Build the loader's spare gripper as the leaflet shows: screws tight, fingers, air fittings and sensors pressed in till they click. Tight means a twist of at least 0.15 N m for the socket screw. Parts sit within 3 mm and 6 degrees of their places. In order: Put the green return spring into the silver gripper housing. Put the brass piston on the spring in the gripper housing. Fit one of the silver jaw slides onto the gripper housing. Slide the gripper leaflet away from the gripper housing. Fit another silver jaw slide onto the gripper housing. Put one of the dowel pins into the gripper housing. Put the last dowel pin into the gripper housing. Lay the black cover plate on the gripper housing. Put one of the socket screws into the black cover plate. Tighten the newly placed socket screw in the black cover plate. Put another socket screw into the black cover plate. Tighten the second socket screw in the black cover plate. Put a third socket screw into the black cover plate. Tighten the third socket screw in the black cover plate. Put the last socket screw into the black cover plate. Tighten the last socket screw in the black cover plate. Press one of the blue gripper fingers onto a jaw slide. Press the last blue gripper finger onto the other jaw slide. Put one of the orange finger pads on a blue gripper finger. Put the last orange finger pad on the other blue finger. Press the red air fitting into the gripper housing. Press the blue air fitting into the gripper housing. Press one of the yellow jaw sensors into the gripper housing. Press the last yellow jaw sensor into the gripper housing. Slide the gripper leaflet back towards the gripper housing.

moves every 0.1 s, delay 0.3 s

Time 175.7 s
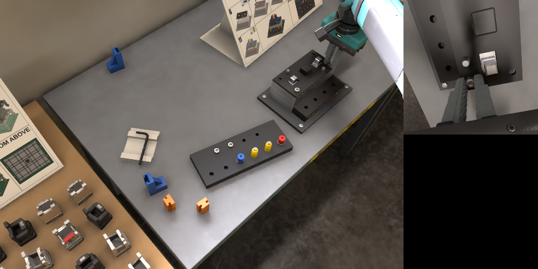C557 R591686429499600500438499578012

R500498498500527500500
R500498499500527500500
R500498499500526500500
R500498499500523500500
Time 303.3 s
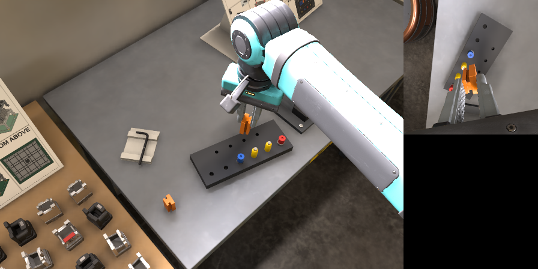C557 R527656363499600500407500535018

R547499558500471499500
R547500558500471499500
R547501558500471499500
R546501558501471500500
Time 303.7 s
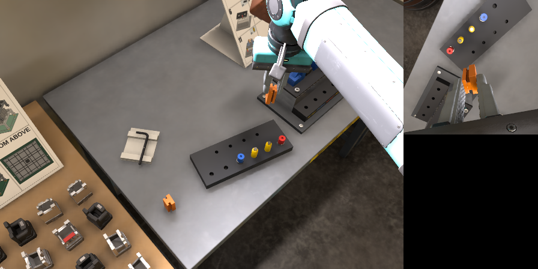C557 R544655384499600500400499499018

R546501557501471500500
R546501556501472500500
R545502555500472500500
R541504550500475500500
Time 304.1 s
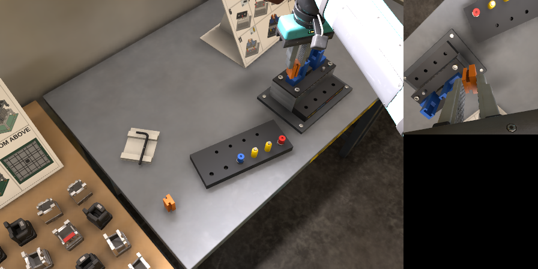C557 R559656404499600499406499466018

R534505542500479500500
R525507530501485499500
R515509517501491499500
R507508507
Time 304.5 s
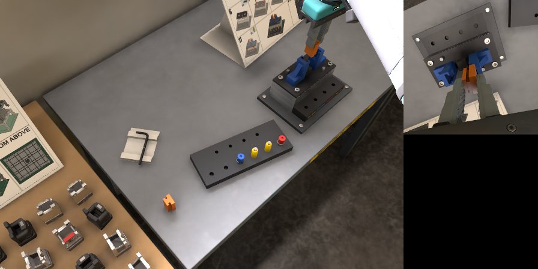C557 R573658421499600499420499440018

R502505501
hold
hold
hold
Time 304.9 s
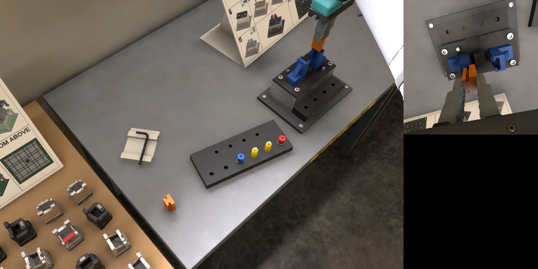C557 R577660426500600500425500434018

hold
R500499497500499500500
R500501497500498500500
R500502497
R500504498
R500505498
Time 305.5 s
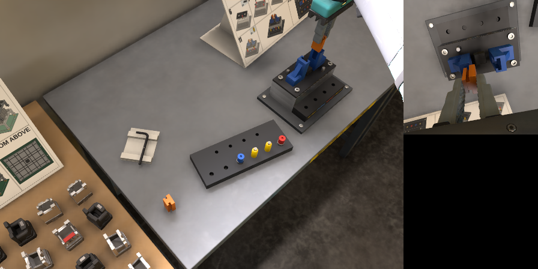C557 R577661426500600500425500433018

R500505498
R500505498
R500504499
R500505499
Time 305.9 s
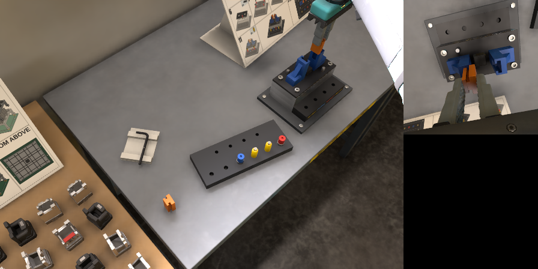C557 R577663426500600499426500433018

R500505499
R500505498
R500505498
R500505498
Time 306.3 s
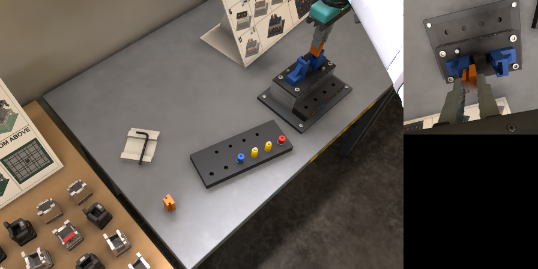C557 R577665426500600499426500433018

R500505499
R500505499
R500505499
R500505498
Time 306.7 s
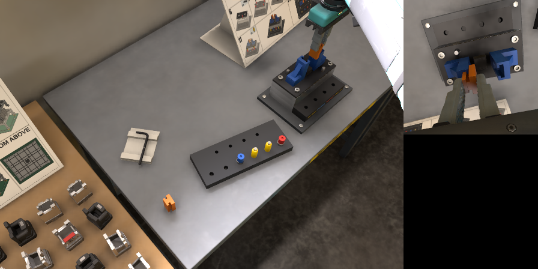C557 R577667426500600499426500433018

R500505498
hold
hold
hold
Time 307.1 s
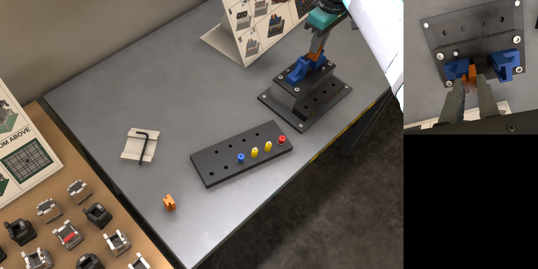C557 R577669426500600499426500433018

R500500499500500500510
R500500499500500500509
hold
hold
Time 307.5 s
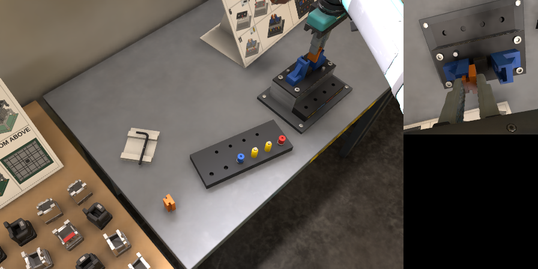C557 R577670426500600500426500433027

R501492498
R501483498
R500476498
R499475497
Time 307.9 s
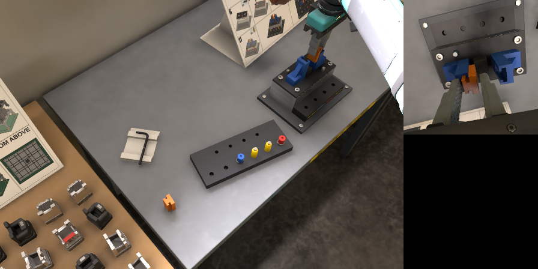C557 R576670426500600500426500433027

R493479492
R484484482
R471488470500501500500
R461491460500502500500
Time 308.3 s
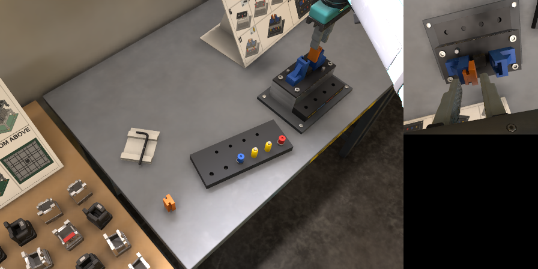C557 R576663425500600500426500433027

R454494453
R451494450500502501500
R450496449500502501500
R450496449500503501500
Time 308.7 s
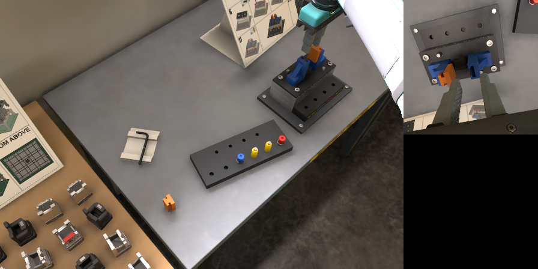C557 R565660414500600500425500434027

R450497449
R450497449500502500500
R450498449500502500500
R450498449500503501500
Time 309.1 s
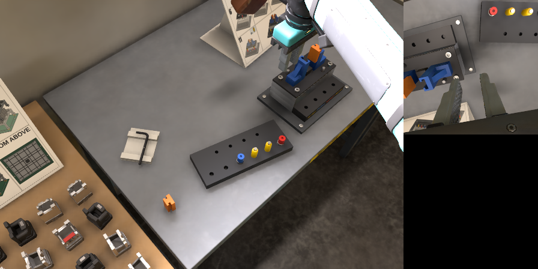C557 R549659398500600500423500436027

R450498449
R450499449500502501500
R450500448500502500500
R450502449500502500500
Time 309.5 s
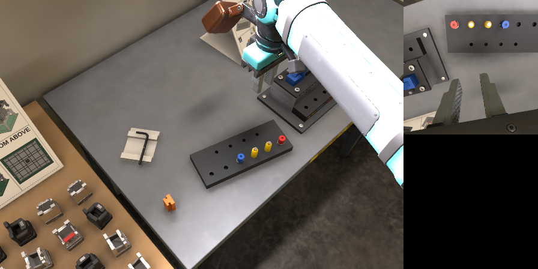C557 R534659384500600500422500438027

R450503449499502501500
R451506449499502501500
R451510450499503501500
R451513450
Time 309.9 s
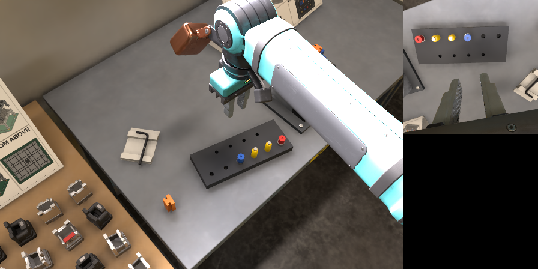C557 R516660365500600500420501440027

R452518451500502501500
R453524453500502501500
R457532456
R461541461500502501500
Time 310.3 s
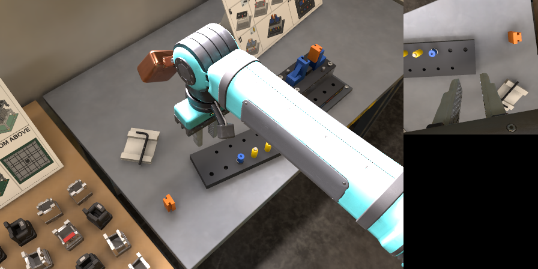C557 R500664349500600500419500442027

R469547468
R478550477
R487545485
R494536493
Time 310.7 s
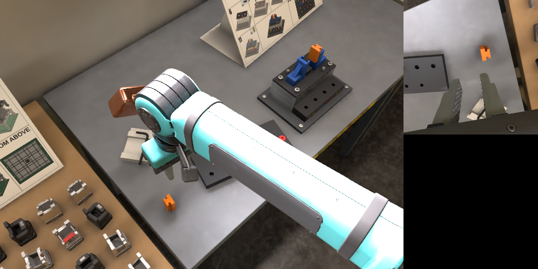C557 R488674337500600500418500443027

R498523496
R500512499
hold
hold
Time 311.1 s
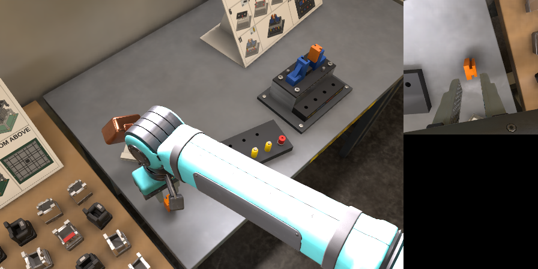C557 R483690332500600500417500444027

hold
hold
R501508500500501500505
R500516500
R500522500
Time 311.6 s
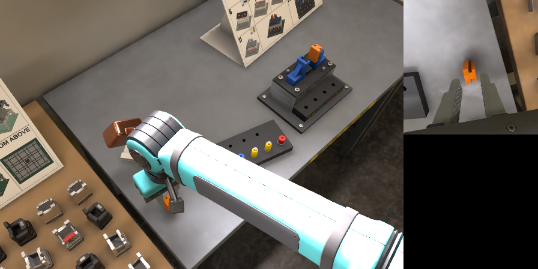C557 R483691332499600500417499444027

R500521500
R501513499
hold
R501501499
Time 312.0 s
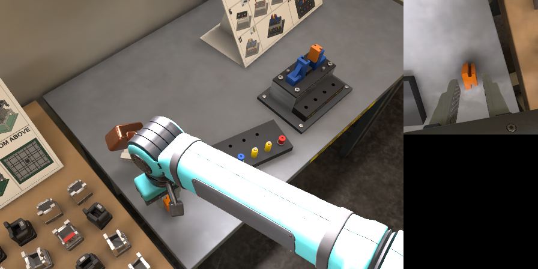C557 R483697333500600500417500444032

hold
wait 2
R501498500500500500469
hold
hold
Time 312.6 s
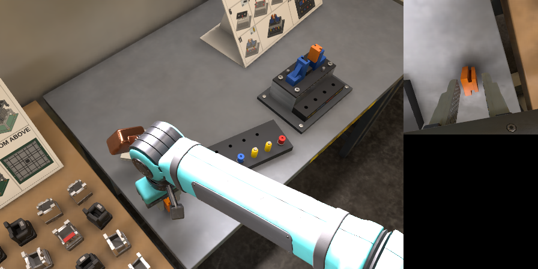C557 R483699333499600500417500444032

hold
R500499499
hold
R500497499
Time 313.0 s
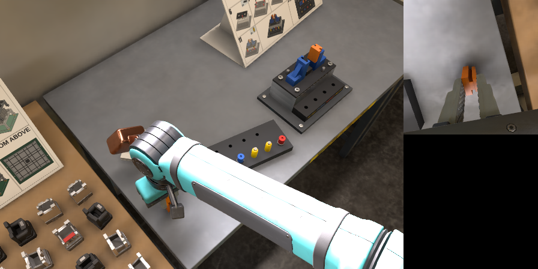C557 R483699333500600500417500444018

R501488499
R502476500
R503459501
R506446505
R511438510
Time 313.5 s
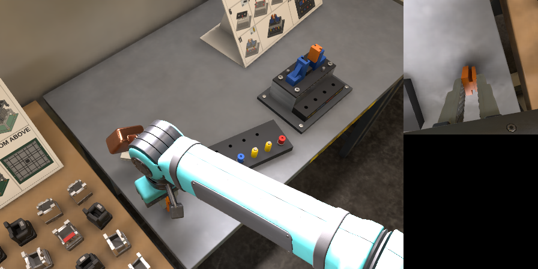C557 R483697333500600500417500444018

R518437517
R527442525500499500500
R533448532
R539456538500498499500
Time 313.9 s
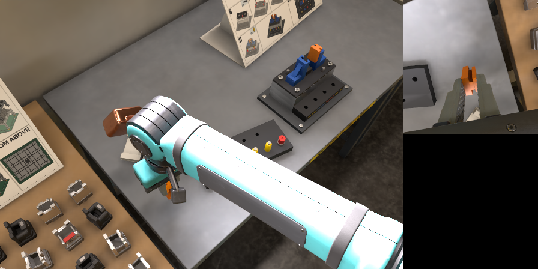C557 R485680335499600500417499444018

R543464541500498499500
R546472544500498499500
R549479546500498500500
R550484548501498500500
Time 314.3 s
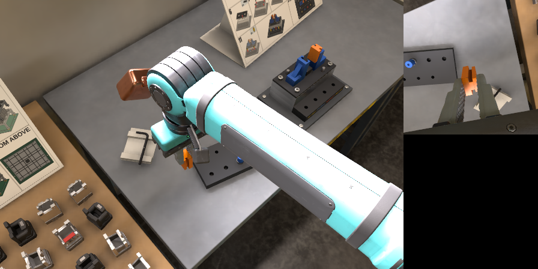C557 R495664345499600500418499443018

R550488549501498499500
R550492549501498499500
R550495549500497499500
R551498549
